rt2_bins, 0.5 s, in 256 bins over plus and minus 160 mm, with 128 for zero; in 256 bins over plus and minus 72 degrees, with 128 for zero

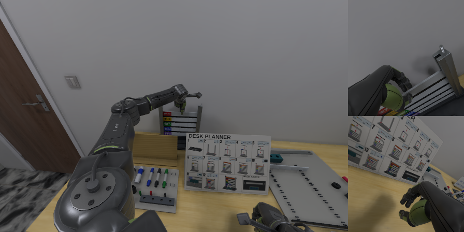R 412 31 121, 0 1 -100, 91 42 1, 11, tips 15 34 125, 24 60 125, 6 60 125, -10 40 66, -21 39 60. L 566 618 256, 6 6 -100, -65 -75 -8, 10, tips 15 -34 123, 24 -59 125, 6 -59 125, -10 -42 58, -22 -41 53. Base. Head 52 32. Camera 79 75 675, 52 67 -53, 79 -61 0

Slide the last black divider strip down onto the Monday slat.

0 127 128 128 128 128 128 225 128 128 128 128 128 128 128 128 128 128 128 128 128 128 128 101 67 143 127 129 125 225 128 128 128 127 128 128 128 128 128 128 129 133 128 128 131 128 128 128 128 128
